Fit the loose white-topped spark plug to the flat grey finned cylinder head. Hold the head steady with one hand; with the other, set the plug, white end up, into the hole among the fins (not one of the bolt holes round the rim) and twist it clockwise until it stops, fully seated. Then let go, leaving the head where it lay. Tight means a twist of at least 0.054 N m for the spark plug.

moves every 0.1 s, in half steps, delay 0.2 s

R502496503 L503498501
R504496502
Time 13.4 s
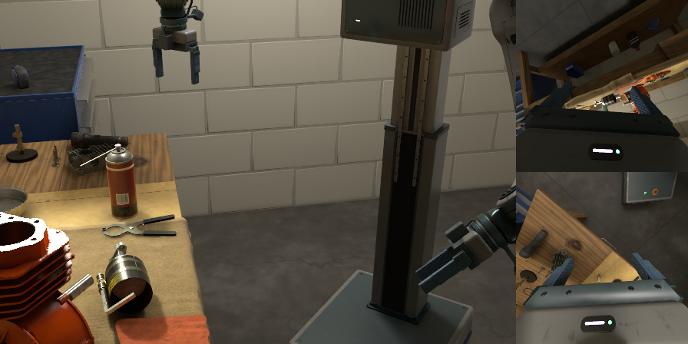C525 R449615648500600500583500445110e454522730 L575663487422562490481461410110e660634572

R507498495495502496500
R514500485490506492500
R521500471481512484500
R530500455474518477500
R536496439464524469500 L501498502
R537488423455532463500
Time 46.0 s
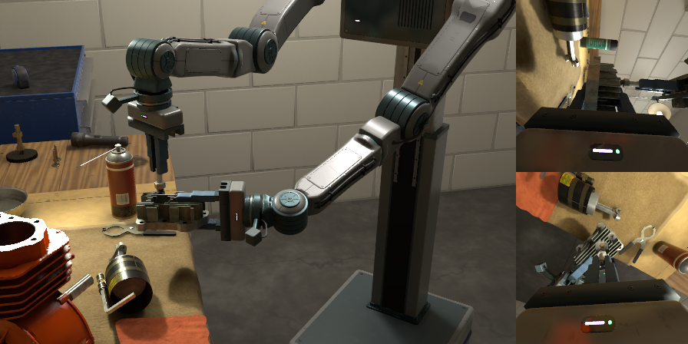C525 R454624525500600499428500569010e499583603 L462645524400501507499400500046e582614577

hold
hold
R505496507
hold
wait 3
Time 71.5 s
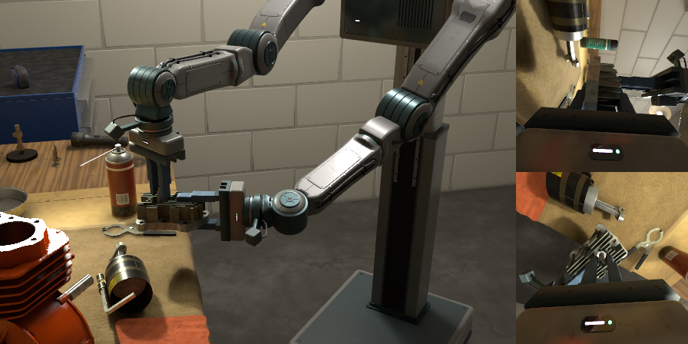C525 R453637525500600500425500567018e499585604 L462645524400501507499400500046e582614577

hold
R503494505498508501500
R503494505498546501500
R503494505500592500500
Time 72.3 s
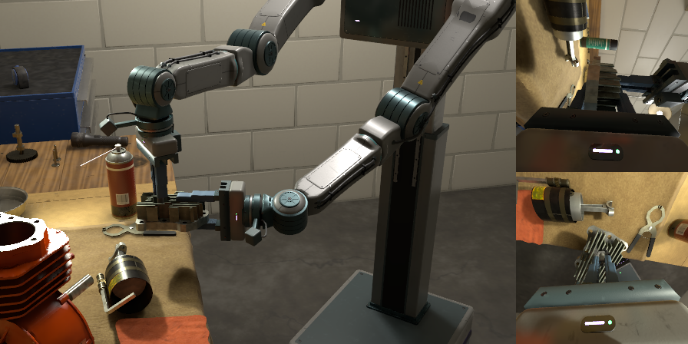C525 R454637525501600500473500596010e499585604 L462645524400501507499400500046e582613577

R503494505501656502500
R503496505501656502500
R503496505501656502500
R503496505501656502500
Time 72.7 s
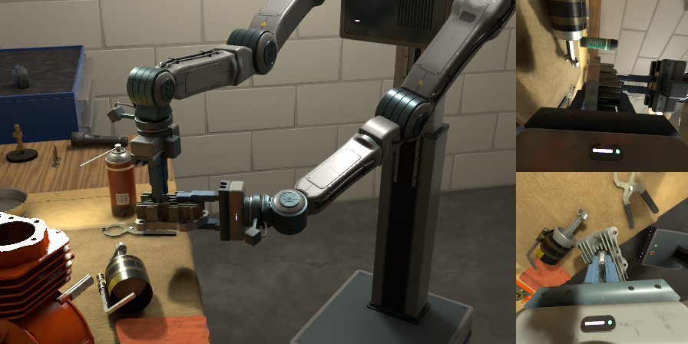C525 R454637524501600500553499585010e499584604 L462645524400501507499400500046e582613577

R503496505501656502500
R503496505501656502500
R503496505501656502500
R505496507499656503500
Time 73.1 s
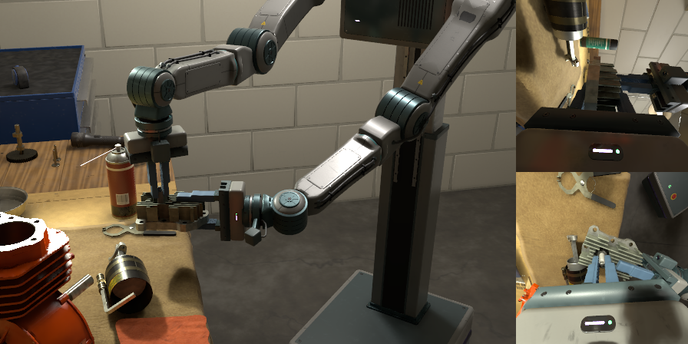C525 R453637524501600500598499517010e499584604 L462645524400501507499400500046e582613577

R505496507499656503500
R505496507499656503500
R505496504500656500500
R505494504500656500500
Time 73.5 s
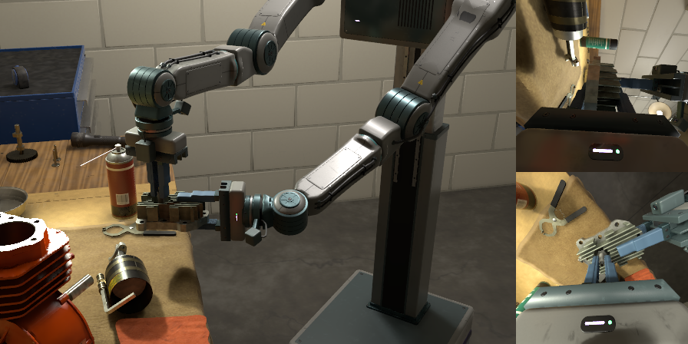C525 R453637525500600500579500438010e499585604 L462645524400501508499400500046e582614577

R505494504500656500500
R505496504500656500500
R503496505500656500500
R503496505501656502500
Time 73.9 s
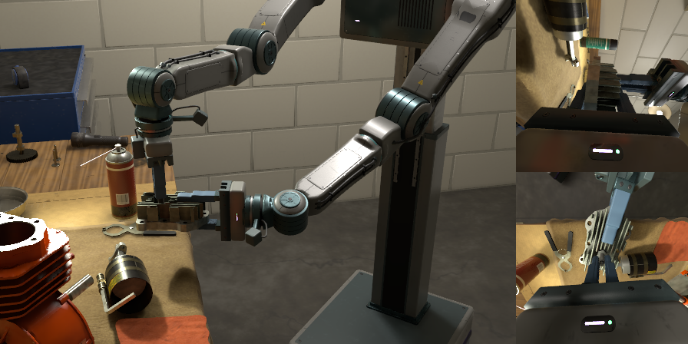C525 R453637524500600500507500400010e499584604 L462645524400501507499400500046e582614577

R503494505501656502500
R505494504501656502500
R506496505499656503500
R505496504499656503500
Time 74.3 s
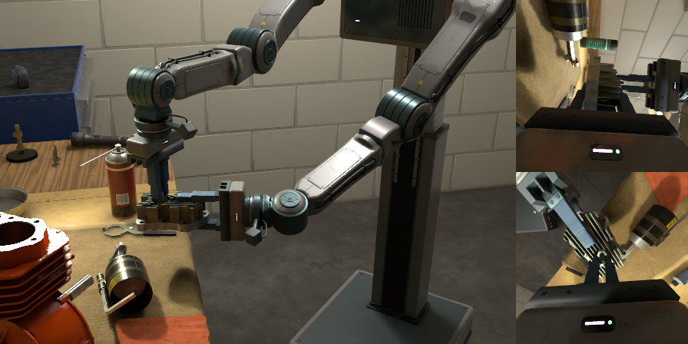C525 R453637524501600501431501428010e499584604 L462645524400501507499400500046e582614577

R505496504498656501500
R505496504498648501500
R503494505498610501500
hold
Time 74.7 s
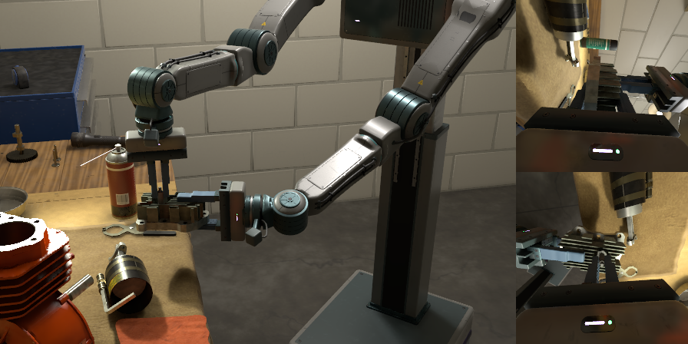C525 R454637524500600500400500503010e499584604 L462645524400501507499400500046e582614577

hold
hold
hold
hold
